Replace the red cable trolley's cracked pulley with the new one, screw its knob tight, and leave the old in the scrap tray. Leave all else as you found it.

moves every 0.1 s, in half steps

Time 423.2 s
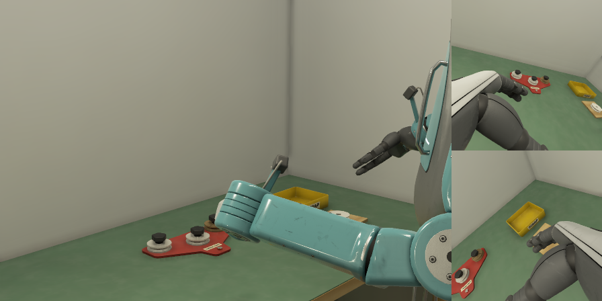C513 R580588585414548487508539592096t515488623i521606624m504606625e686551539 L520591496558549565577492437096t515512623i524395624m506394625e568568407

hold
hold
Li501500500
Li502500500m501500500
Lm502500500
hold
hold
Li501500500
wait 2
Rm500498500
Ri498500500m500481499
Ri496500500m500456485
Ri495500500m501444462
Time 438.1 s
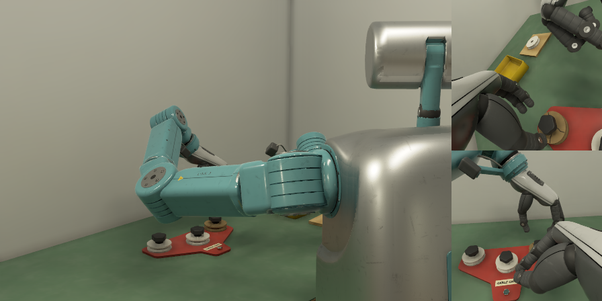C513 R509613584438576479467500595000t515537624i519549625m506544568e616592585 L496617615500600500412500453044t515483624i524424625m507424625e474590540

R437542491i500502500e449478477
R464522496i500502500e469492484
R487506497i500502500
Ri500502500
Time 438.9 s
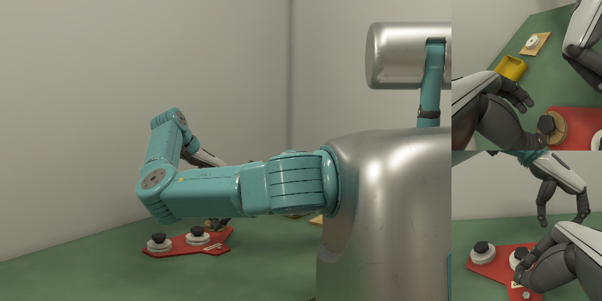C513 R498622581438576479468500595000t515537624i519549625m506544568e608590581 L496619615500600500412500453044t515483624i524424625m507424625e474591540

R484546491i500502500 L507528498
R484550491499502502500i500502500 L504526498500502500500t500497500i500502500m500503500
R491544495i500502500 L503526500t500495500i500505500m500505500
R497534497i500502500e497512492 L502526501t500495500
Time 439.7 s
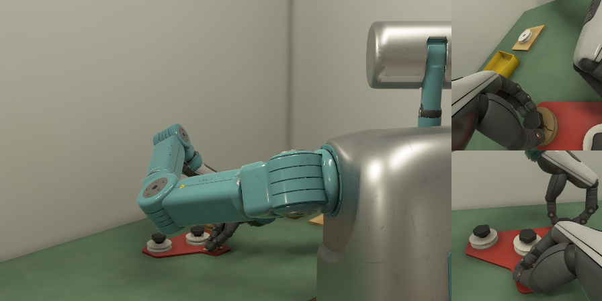C513 R495633580437574479469500595000t518539623i521548625m506544568e606597577 L497628615500600500411500454029t515476625i524432625m507432625e475595539

Rt502531482i505472480m500500497 Lt500501500i500505500m499500500
Ri504474481 Li500505500m500499500
Rt501522488i506480487m500500497 Lt500491498i499503499m500505498
Rt503528484i508473483m500500497 L499502502500496500500t502476493i498509497m500511496
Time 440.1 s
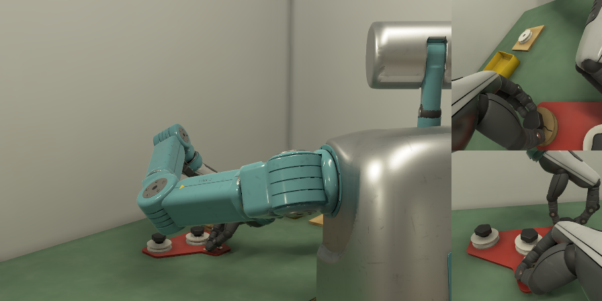C513 R495634579437574479468500595000t516541621i517549624m506544565e606597577 L498628615500600500411500454027t515476624i524435626m506433625e475595539

Rt498492502i500507502m500500508 L497502500500490500500t503465487i497515494m499517493
R500512506t498496503i500505503m500500510 L499502502500478500500t503472491i498513496m499513495
Ri500504502 L500500500500468500500t503476492i498512496
Ri500502501 L500500500500460500500t505472491i498513496m500513495
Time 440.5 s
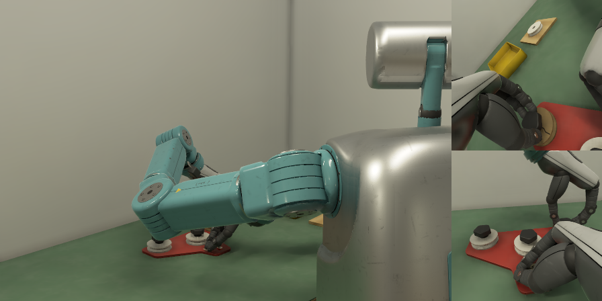C513 R495633580437574479469500595000t517540623i517552626m506544574e606597577 L498628615500600500421500439024t511474624i524436625m506434625e473597535

Rt498499501i499500500 L499500502501454498500t508468488i498514495m500515494
Rt498500501 L499500502501448498500t510465487i498515495m499517493
Rt498501501 L500500503500442500500t513465486e481498470
L497500503500432500500m499518492
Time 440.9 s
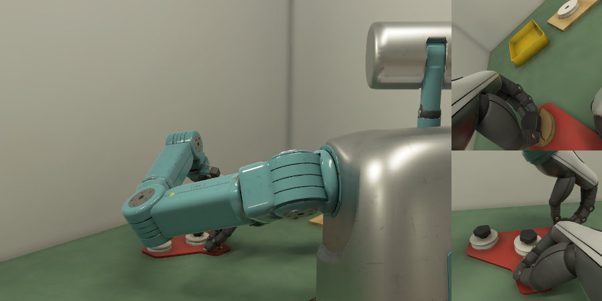C513 R495633580437574479468500595000t517540624i517552626m506544574e606597577 L498628615500600500445500416023t507473624i525438625m506433625e469598528

Rt498502500i500499500 L497500503500420500500t515465486
Rt499511495i502486494m500500498 L497502503498406499500
Rt501525488i505473486m500500497 L499502502500398497500t509466486i496516494
Rt503534482i508464479 L499502502501394498500
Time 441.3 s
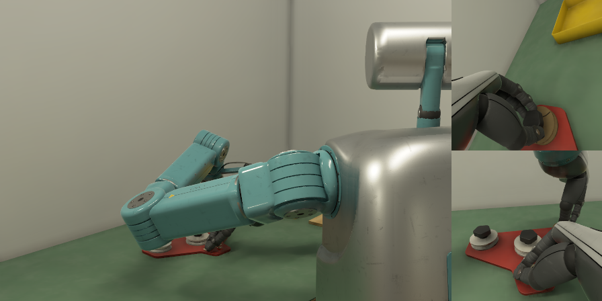C513 R495633580437574479469500595000t517542624i517550625m506544572e606597577 L497628615500600501517500401024t517473624i524435625m507434625e469599527

Ri507466480m500500497 L500502500500394500500
Rm500500497 L500502500498392499500
Rm500500497 L500502500498396499500
Ri507466479m500500497 L502502501499412502500t503466486i497518493m499516493
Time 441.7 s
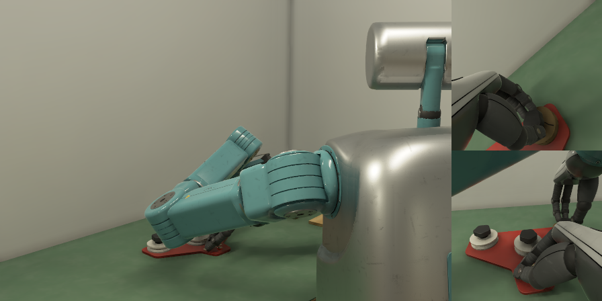C513 R495633580437574479469500595000t518542624i517550625m506544569e606597577 L497628615500600501580500441024t518473624i524435625m506435625e479603539

Rm500500497 L503502503499430502500e538478551
Rm500500497 L503502503497438500500e511428546
Rm500500497 L502504501496432499500e505392549
Rm500500497 L500504500496420499500t503467486e523386554
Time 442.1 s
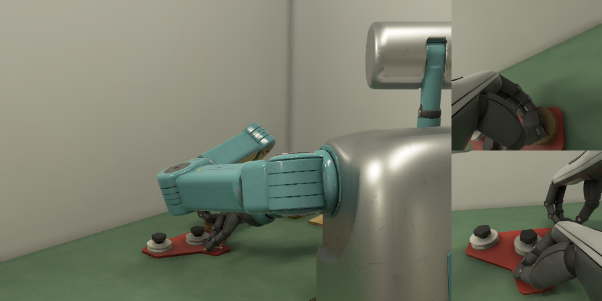C513 R495633580437574479469500595000t518542624i517550625m506544565e606597577 L497628615500600501599500487023t517473624i523435625m505434625e483590549

L500504500498410499500e544400553
Rm500501498 L499504502498400499500e564420555
L499502502498402499500e574444552
L499502502497420500500t502467487i498518494e564468533
